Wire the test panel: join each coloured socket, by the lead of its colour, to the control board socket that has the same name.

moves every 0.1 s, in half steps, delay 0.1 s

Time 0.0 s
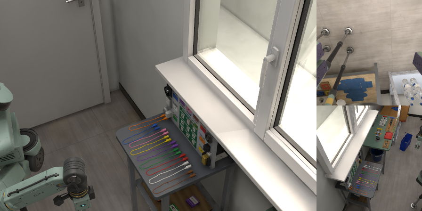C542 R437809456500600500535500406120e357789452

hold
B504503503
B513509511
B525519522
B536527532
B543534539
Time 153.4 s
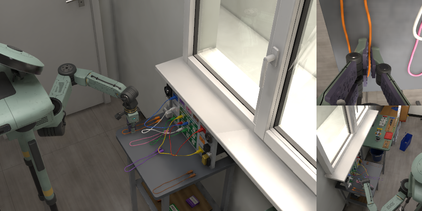C542 R464888636501600501540500408003e382826676

R453500466e474496500
R471500479
hold
hold
hold
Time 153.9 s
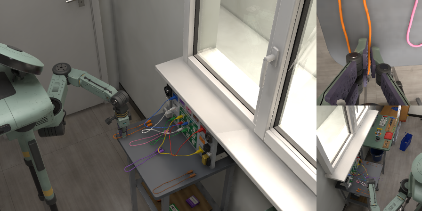C542 R454888629500600500540500408003e376825676

hold
R500500500500500500517
hold
hold
hold
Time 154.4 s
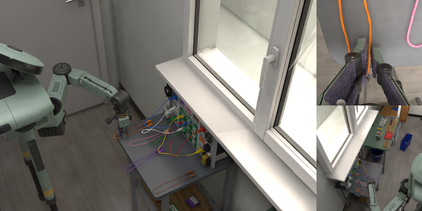C542 R454888629500600500540500408008e377825676

hold
hold
hold
hold
R500472500
R503444503501498498500
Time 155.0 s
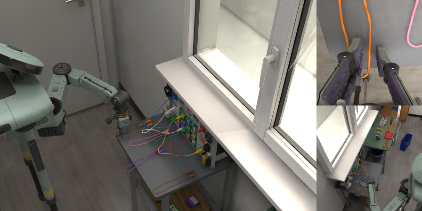C542 R454888629500600500540500408020e377825676

R515424510502496494500
R533420517505492488500
R555436530506490487500e517468498
R572458539506490487500e531474497
R585474544509492486500e541482498
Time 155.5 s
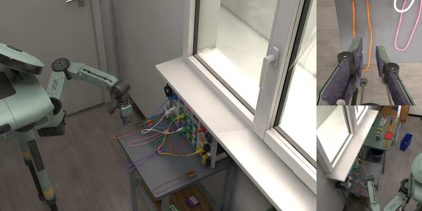C542 R462870634508600504545500411020e378818676

R587484546509492486500e544492497
R576488540507492488500e538498498
R563490534506492489500e531496497
R537494521504496493500e518494497
R514500509e503500500
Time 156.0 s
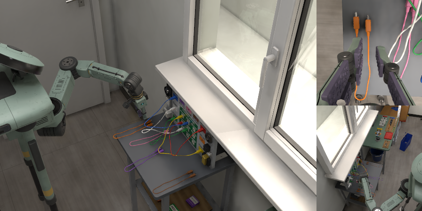C542 R481866644517598510552500414020e388815675

hold
hold
R505532504501498498500
R511564509
R515580510500498500500
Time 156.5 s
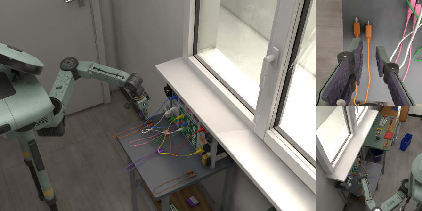C542 R482871645518598511552500415020e389816675

R514574509500498500500e510534500
R511562506e507526504
R508548506e506522502
R505526504e503514500
R502510501e500504500
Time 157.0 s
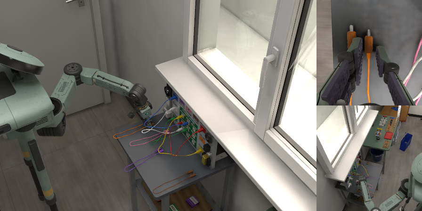C542 R485887647518598511553500415020e391825675

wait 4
R500498500
hold
hold
hold
R502500501500500500480
hold
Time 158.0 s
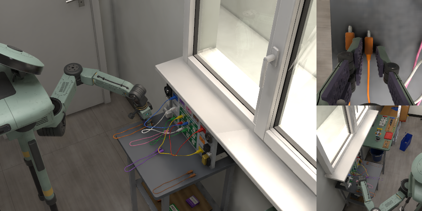C542 R485887647518598511553500415020e391825675

R500500500
hold
hold
hold
hold
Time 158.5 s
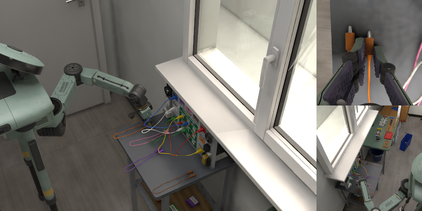C542 R486887647518598511553500415012e391825675

hold
R493476496
R480452489
R458440476503502497500
R438444459504504495500e451466503
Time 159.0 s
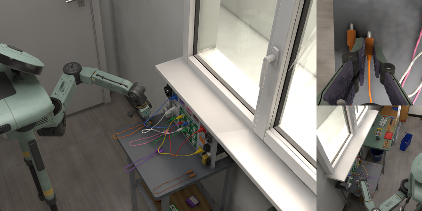C542 R484883647518598511553500415011e390823676

R424450445502506494500e441472503
R423454436504508493500e446474499
R441460420505506491500
R468464404505506491500
R504472394505504491500
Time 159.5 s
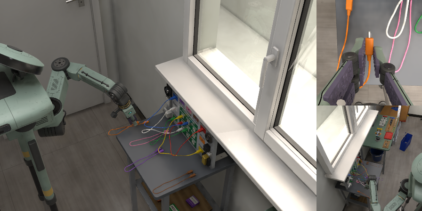C542 R467870632526595515549500413011e378816676

R532478392505502491500e614464485
R551484394505500491500e634462473
R557486399503500490500e632464459
R562488406505502488500e624470450
R571488414505502488500e618476442
